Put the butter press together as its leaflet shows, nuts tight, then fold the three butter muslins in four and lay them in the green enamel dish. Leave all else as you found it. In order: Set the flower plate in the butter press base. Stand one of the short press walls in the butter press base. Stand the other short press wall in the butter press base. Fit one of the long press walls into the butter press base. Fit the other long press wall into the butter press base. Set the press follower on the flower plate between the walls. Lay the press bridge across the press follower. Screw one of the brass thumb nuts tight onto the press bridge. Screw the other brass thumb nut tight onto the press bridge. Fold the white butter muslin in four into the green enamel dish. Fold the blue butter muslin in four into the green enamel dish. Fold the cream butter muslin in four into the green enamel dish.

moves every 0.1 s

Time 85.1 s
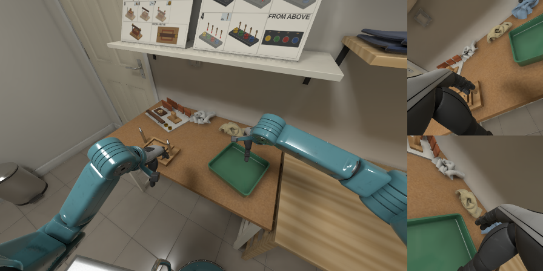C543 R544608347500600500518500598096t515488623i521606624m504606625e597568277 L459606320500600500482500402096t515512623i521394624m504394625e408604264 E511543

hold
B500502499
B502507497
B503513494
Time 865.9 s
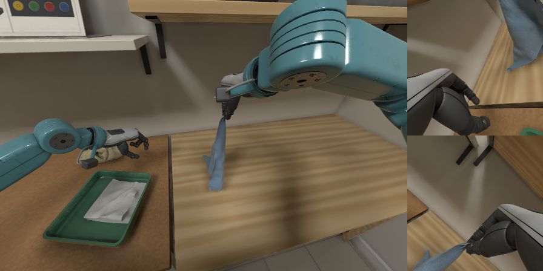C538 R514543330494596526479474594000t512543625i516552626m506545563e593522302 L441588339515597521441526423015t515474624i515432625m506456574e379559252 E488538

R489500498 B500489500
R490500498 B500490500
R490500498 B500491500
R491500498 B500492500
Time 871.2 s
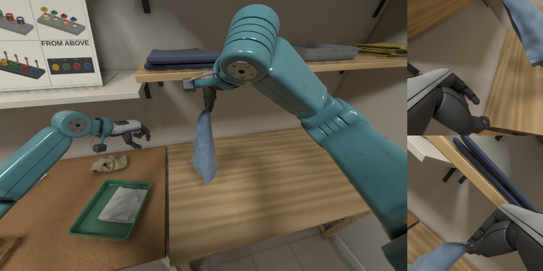C538 R503544342494597526479474594000t512543625i516552626m506545563e573542315 L438588353516597521441526423015t515474624i515432625m506456574e390571263 E488538

hold
hold
hold
hold
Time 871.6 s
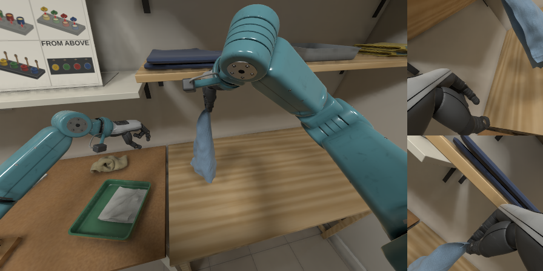C538 R503544342494597526479474594000t512543625i516552626m506545563e573542315 L438588353516597521441526423015t515474624i515432625m506456574e390571263 E488538

hold
hold
hold
hold
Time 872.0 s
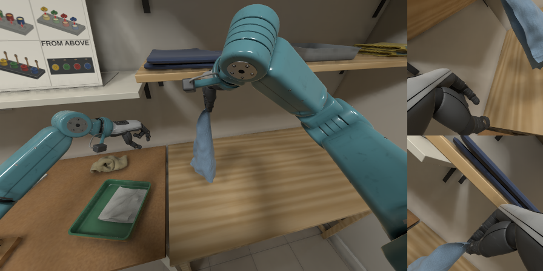C538 R503544342494597526479474594000t512543625i516552626m506545563e573542315 L438588353516597521441526423015t515474624i515432625m506456574e390571263 E488538

hold
hold
hold
hold
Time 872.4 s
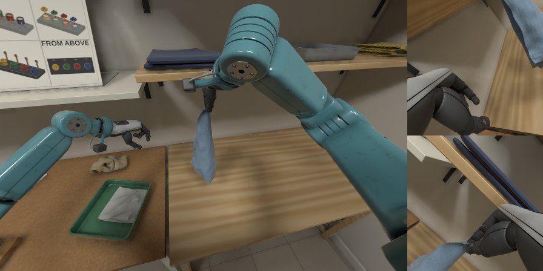C538 R503544342494597526479474594000t512543625i516552626m506545563e573542315 L438588353516597521441526423015t515474624i515432625m506456574e390571263 E488538

hold
hold
hold
hold
L501500500499500499500t500501500i500499500
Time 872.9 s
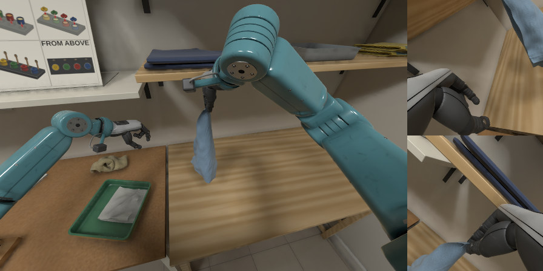C538 R503544342494597526479474594000t512543625i516552626m506545563e573542315 L438588353516597521441526423015t515474624i515432625m506456574e390571263 E488538

L502501500498499498500
L502502500498499497500
L502502500497499496500
L503502500496499495500
